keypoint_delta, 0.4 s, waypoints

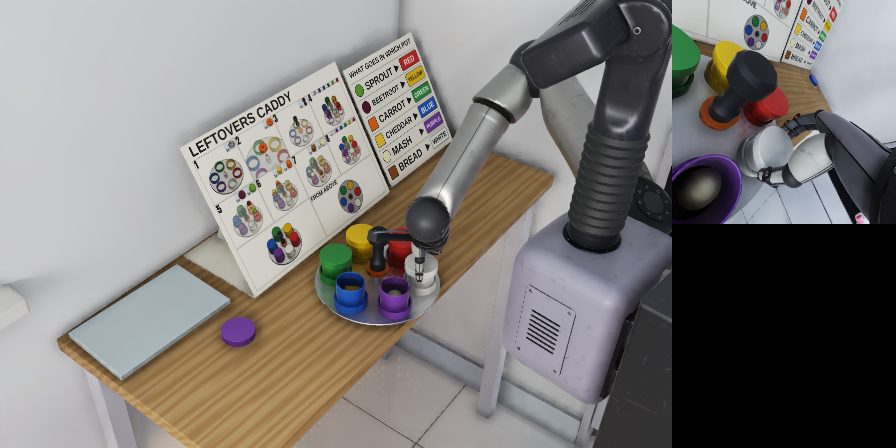R 152 892 1033, 0 100 1, 26 0 96, 53, tips 12 7 104, 20 74 105, 5 72 105, -9 36 47. Base. Camera 950, 0 61 79, 100 0 0

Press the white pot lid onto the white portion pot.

R500495500496499480505499520t500486499i500512499m500513500r500499503 B500499500
